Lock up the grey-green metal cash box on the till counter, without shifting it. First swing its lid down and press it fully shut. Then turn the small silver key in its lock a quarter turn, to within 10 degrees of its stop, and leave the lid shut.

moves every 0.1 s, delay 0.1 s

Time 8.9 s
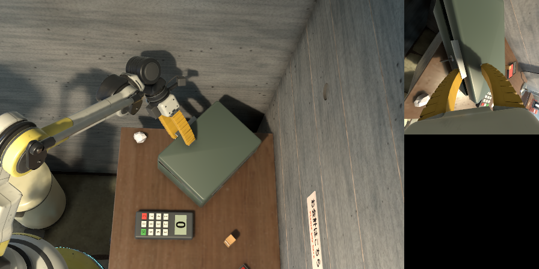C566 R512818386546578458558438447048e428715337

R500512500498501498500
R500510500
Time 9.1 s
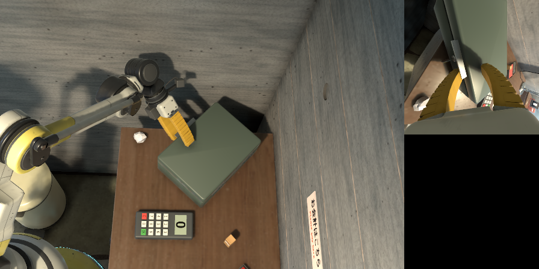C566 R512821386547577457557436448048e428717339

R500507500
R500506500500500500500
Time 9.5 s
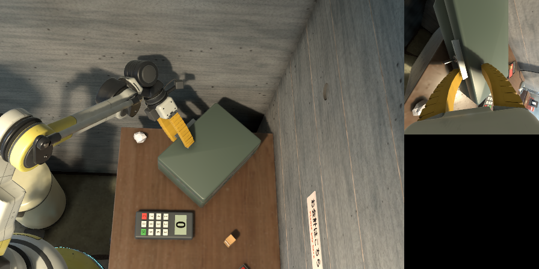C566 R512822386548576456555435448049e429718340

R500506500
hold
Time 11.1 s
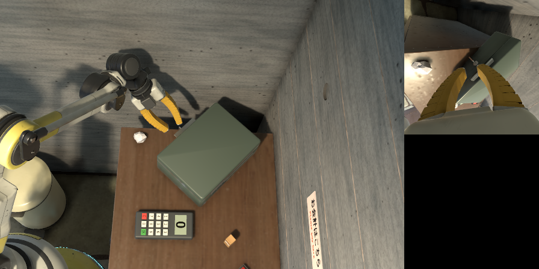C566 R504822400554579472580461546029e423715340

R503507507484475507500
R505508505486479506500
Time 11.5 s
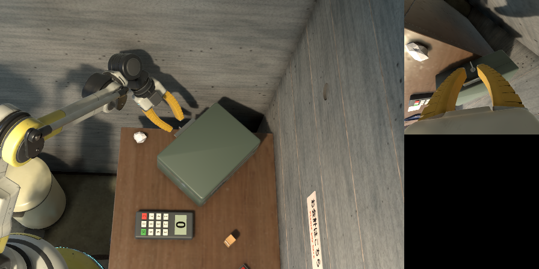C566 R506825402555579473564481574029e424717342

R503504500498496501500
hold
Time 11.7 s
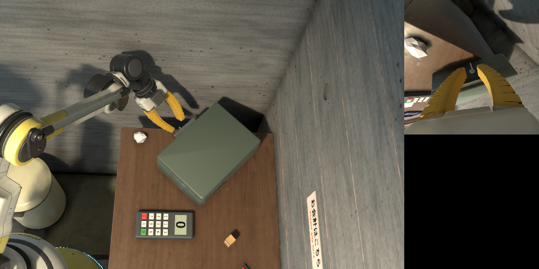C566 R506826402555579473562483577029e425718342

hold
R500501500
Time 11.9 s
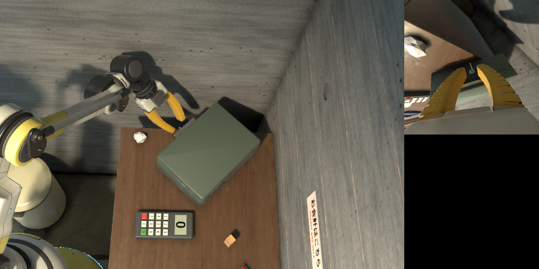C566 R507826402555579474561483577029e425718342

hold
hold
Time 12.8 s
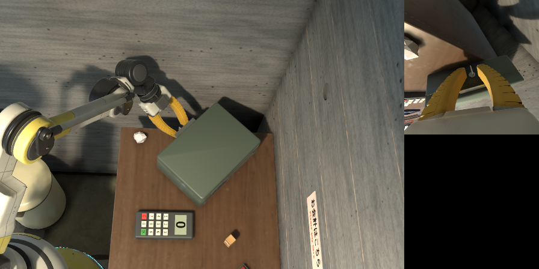C566 R510832400556577469561487578029e428721345

hold
hold
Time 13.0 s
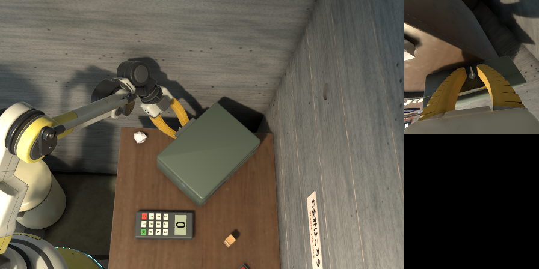C566 R511833400556577468561488578029e429723346

R500500500500500500471
hold
hold
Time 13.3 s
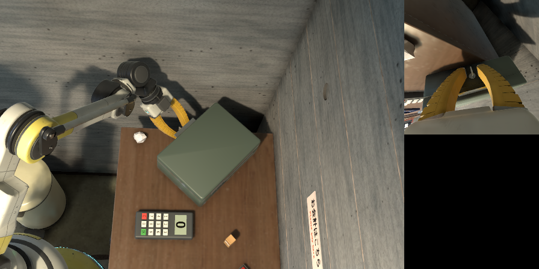C566 R511833399556577468561488578029e429723346

hold
hold
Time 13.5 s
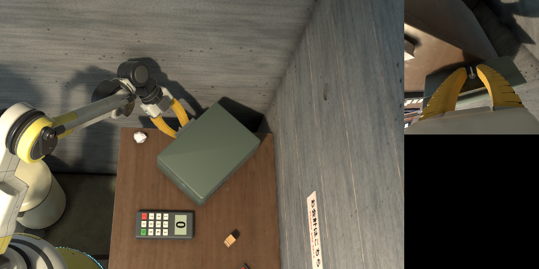C566 R511833399556577468561488578005e429723346

hold
hold
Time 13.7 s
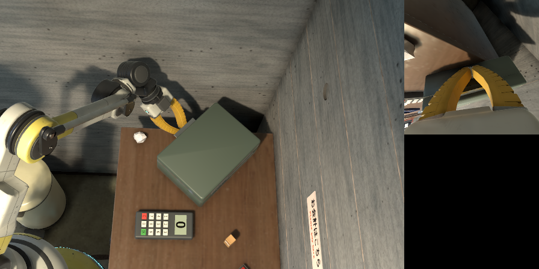C566 R511833400556577468561488578001e429723346

R500501500503500497500
R500502500507500494500
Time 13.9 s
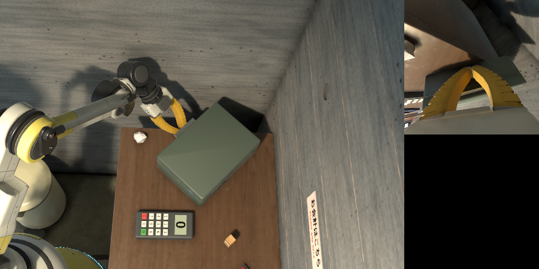C566 R511833400556577468561487578001e428723346

R500502500511501491500
R500502500513501489500
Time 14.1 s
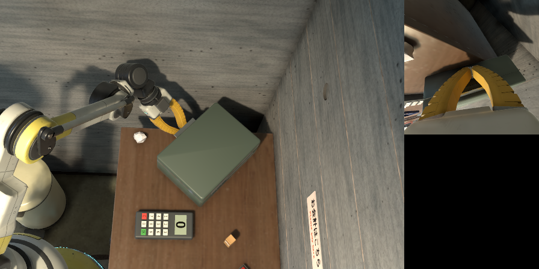C566 R511833400560575473560479577001e427721345

R500501501515502488500
R500501501515503488500
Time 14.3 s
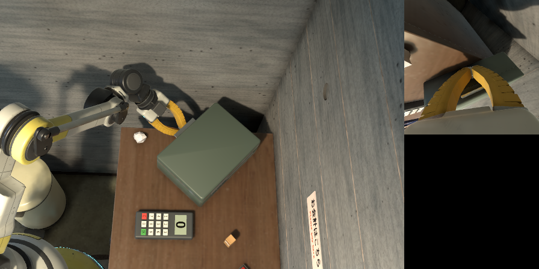C566 R511833400565573478559470575001e427720344

R500502500516504488500
R500502500516504489500
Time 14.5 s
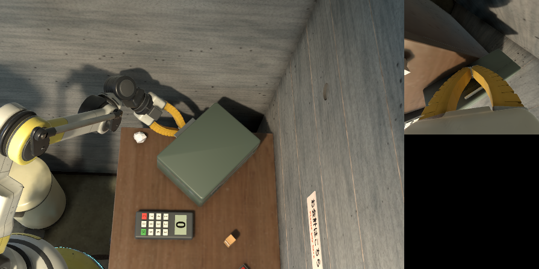C566 R511832400573567486556453569001e425719344

R500502500517505490500
R500501500517506491500
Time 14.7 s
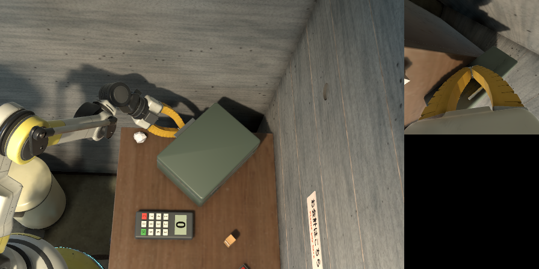C566 R511832400579561492553441561001e425719344

R501501500517506492500
R501502500518506493500
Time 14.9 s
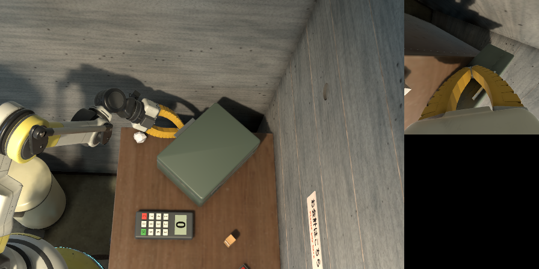C566 R511832400583556496550431552001e425720345

R501501500519506494500
R501501499519505495500
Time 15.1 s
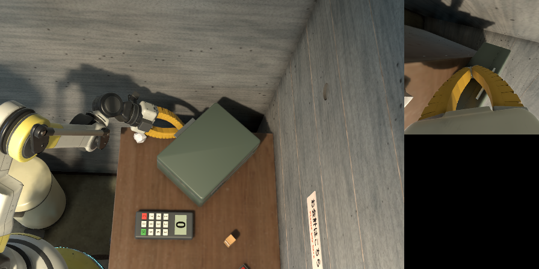C566 R511832400586551500547422540001e425721346

R502501499519504497500
R502501499521504498500
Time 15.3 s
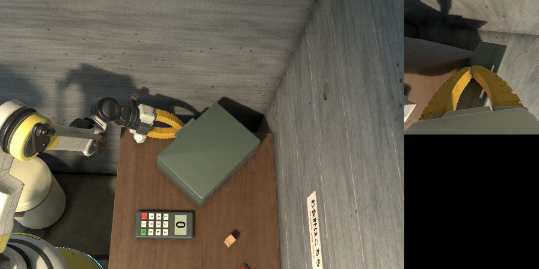C566 R511832400588548502545417532001e425722347

R502501499521503499500
R501501500520501499500
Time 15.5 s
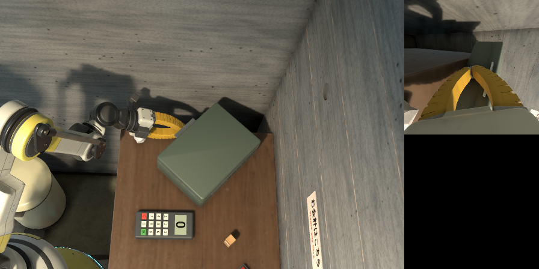C566 R512832400589545507543412518002e426722347

R501501500515500499500
R501501500511500498500
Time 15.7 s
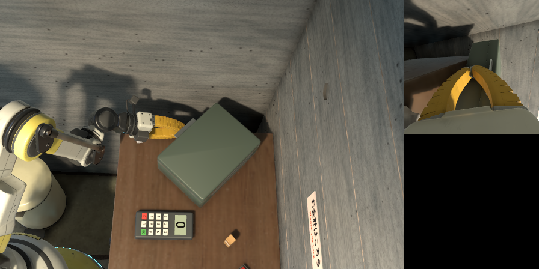C566 R512832400590541513541409503002e427724347

hold
hold
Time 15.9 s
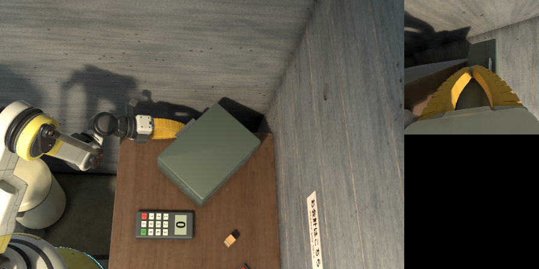C566 R512832400591538516538408499003e428725348

hold
R501501499502501501510
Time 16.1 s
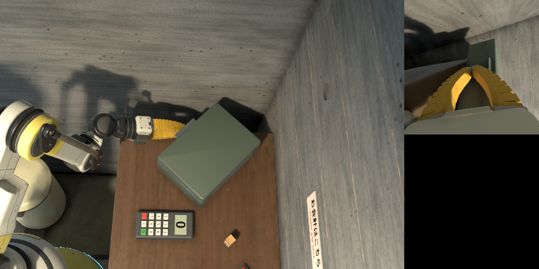C566 R512832400591538516538408499003e428725348

R501501499502501501509
hold
hold
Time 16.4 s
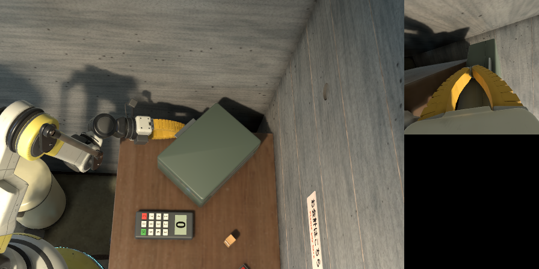C566 R512832400591538516538408498006e428725348

hold
hold
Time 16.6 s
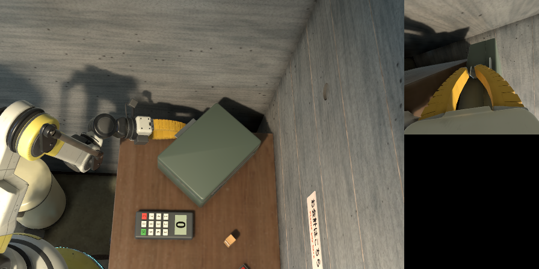C566 R512833400591538516539408497016e428725348

R499500501500500501500
R496500502500500502500
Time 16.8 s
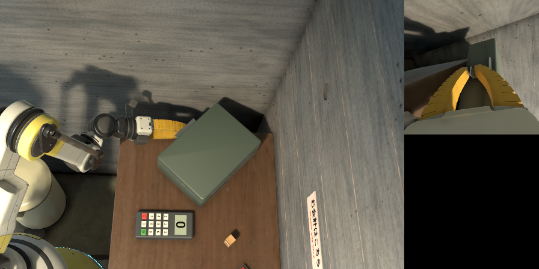C566 R512833400591538515539408497016e428724348

R491500504499500505505
R486499507498500510500
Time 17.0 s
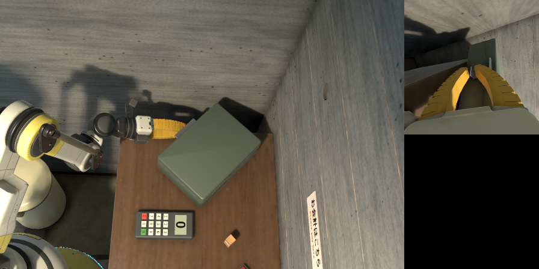C566 R511833400591539515540408497015e427724348

R482495510497500513500
R478489511497500512500
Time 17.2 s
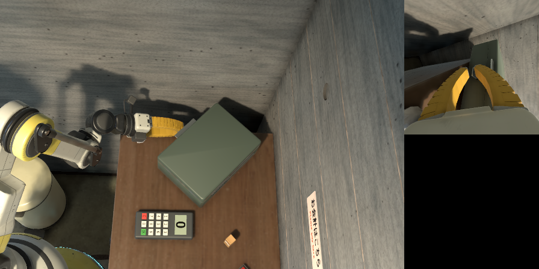C566 R508832402587548515548412498018e424719344

R479480511498500510540
R483470508499500507540
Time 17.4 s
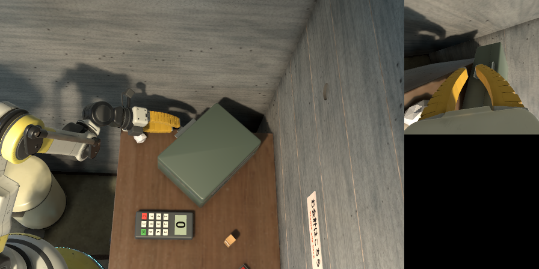C566 R504830404583554514554416500021e422716343

R489465505499499504529
R495467503500499503500
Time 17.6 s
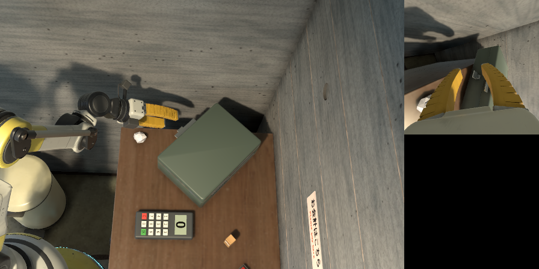C566 R500822406580559513560420500062e416708335

R499475502500500502500
R500485500
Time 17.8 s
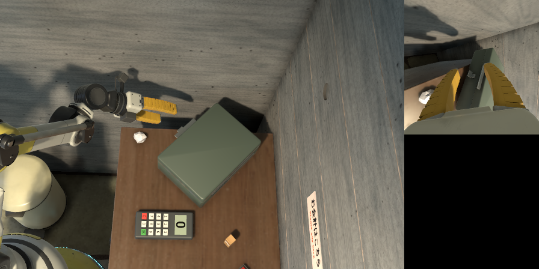C566 R499815407578561513562421501062e414705330

R500493500
hold
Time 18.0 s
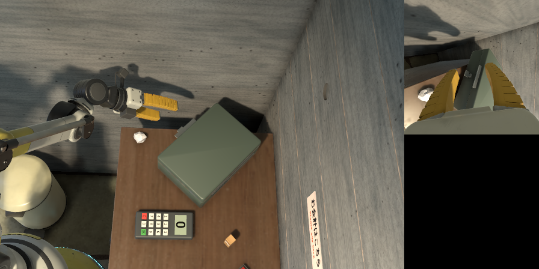C566 R499813407578562513562422501067e413705330

hold
hold
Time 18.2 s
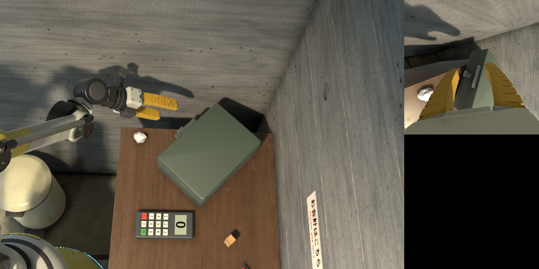C566 R499813407578561513562421501067e413704329

hold
hold
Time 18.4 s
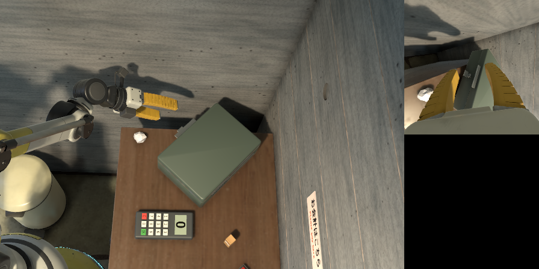C566 R499813407578561513562421501067e413704329

hold
hold
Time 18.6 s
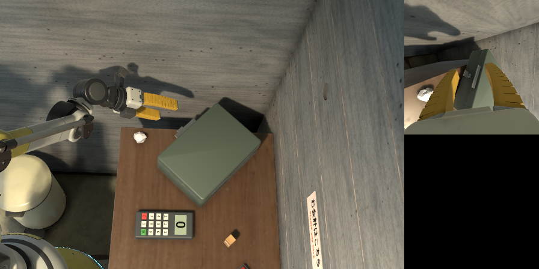C566 R499813407578561513562421501067e413704329

hold
hold
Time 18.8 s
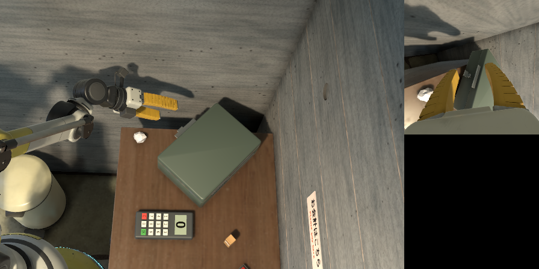C566 R499813407578561513562421501067e413704329

done
